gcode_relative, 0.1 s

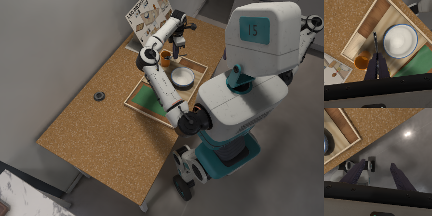R 350 -280 164, 0 0 -100, -15 -99 0, 80. L 511 -1 150, -1 -1 -100, -98 20 1, 5. Base. Camera -221 526 1116, 42 -26 -87, -50 -87 2

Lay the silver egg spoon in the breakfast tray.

T2 G91 G1 X-3.0 Y-20.2 Z-7.4 A0.1 B-0.2 C-6.9 S0.0
